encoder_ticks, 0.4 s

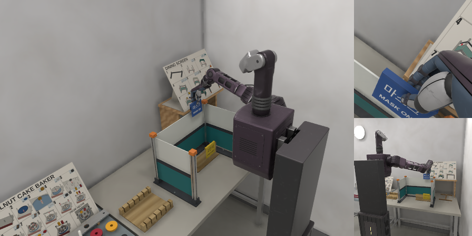R joints 63 46 -35 57 71 -73 -5, 621 -355 369, -6 22 -97, 99 9 -4, 6, tips 13 30 104, 17 50 105, 3 49 105, -11 47 102, -24 46 92. Torso joints 862. Base. Camera -351 849 1157, 59 -63 -50, -75 -65 -7
2762,2573,1647,2692,2853,1220,1994,6,13,30,104,17,50,105,3,49,105,-11,47,102,-24,46,92,862,0,0,2048

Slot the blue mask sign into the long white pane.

2772,2547,1648,2632,2856,1239,1949,0,12,45,99,17,41,102,3,47,103,-10,47,102,-24,45,92,862,0,0,2048
